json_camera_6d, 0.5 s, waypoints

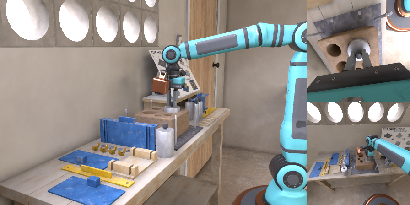R 86 3 1251, 1 98 20, 88 8 -46, 20. Camera 385, -1 -98 -20
{"arm": {"position": [0.086, 0.003, 1.251], "rotation": [0.469, -0.181, 0.864, 0.883, 0.082, -0.462], "gripper": 0.020}}

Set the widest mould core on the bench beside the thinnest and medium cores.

{"arm": {"position": [0.087, -0.108, 1.233], "rotation": [0.469, -0.180, 0.865, 0.883, 0.085, -0.461], "gripper": 0.000}}
